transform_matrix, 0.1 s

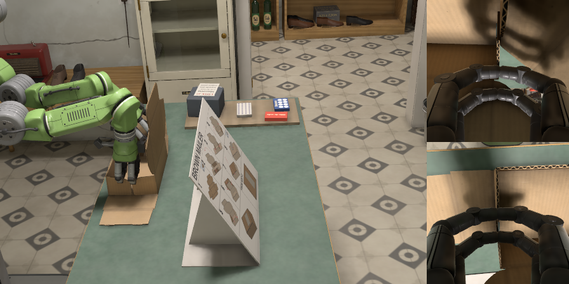R 540 -112 56, -8 7 -99, 1 100 7, 0, tips 19 -5 128, 18 5 128, -18 5 129, -18 -6 129. L 598 112 76, 67 1 -74, -1 100 0, 0, tips 18 7 129, 18 -3 129, -18 -6 131, -18 6 131. Base. Camera 928 -1497 949, -8 87 -49, 100 6 -6
right matrix: -0.997 0.011 -0.082 0.540 0.005 0.998 0.068 -0.112 0.083 0.067 -0.994 0.056; gripper: 0.000; thumb: 0.019 -0.005 0.128; index: 0.018 0.005 0.128; middle: -0.018 0.005 0.129; ring: -0.018 -0.006 0.129
left matrix: -0.740 -0.007 0.672 0.598 -0.004 1.000 0.006 0.112 -0.672 0.001 -0.740 0.076; gripper: 0.000; thumb: 0.018 0.007 0.129; index: 0.018 -0.003 0.129; middle: -0.018 -0.006 0.131; ring: -0.018 0.006 0.131
base: 0.000 0.000 0.000

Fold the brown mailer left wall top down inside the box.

right matrix: -0.997 0.012 -0.077 0.540 0.007 0.998 0.067 -0.112 0.078 0.067 -0.995 0.047; thumb: 0.019 0.008 0.120; index: 0.018 -0.015 0.115; middle: -0.018 -0.015 0.115; ring: -0.018 0.014 0.115
left matrix: -0.743 -0.007 0.669 0.596 -0.003 1.000 0.008 0.114 -0.669 0.004 -0.743 0.084; gripper: 0.033; thumb: 0.018 0.027 0.131; index: 0.018 -0.026 0.130; middle: -0.018 -0.027 0.130; ring: -0.018 0.026 0.130
